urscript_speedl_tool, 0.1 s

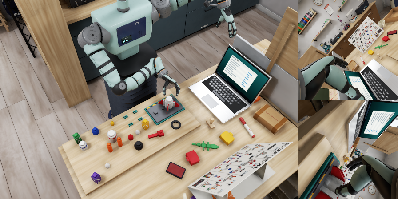R 105 1171 921, -7 46 -89, 100 -1 -9, 59, tips 13 4 105, 18 76 106, 3 75 105. L 367 814 1045, 0 100 0, -56 0 83, 81, tips 13 10 103, 18 -89 104, 3 -90 105. Base. Camera 1254, -2 80 60, 100 2 0

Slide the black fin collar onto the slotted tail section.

speedl(in_tool([-0.206, 0.031, 0.025, -0.08, 0.88, -0.10]), a=5) # right
rq_move(0) # right
set_thumb([0.000, -0.026, -0.003]) # right
set_index([-0.003, 0.015, -0.003]) # right
set_middle([0.001, 0.023, 0.001]) # right
speedl(in_tool([0.000, 0.000, 0.000, 0.00, 0.00, 0.00]), a=5) # left
rq_move(0) # left
set_thumb([0.000, 0.000, 0.000]) # left
set_index([0.000, 0.000, 0.000]) # left
set_middle([0.000, 0.000, 0.000]) # left
set_base([0.000, 0.000, 0.00])
